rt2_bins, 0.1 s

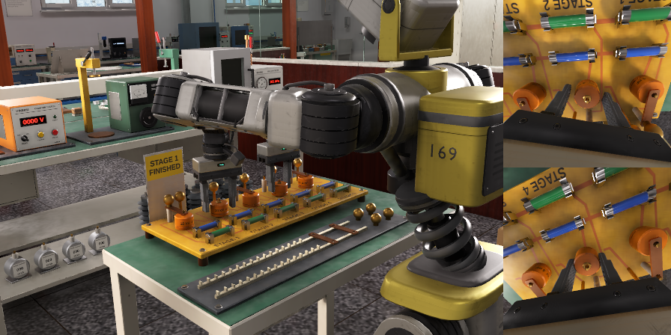R 517 -131 55, 0 0 -100, 12 99 0, 42. L 514 79 56, 0 0 -100, 28 96 0, 58. Base. Camera -460 820 483, 73 -63 -27, -66 -75 -3

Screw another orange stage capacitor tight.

0 129 128 130 128 128 128 180 128 128 128 128 128 128 167 128 128 128
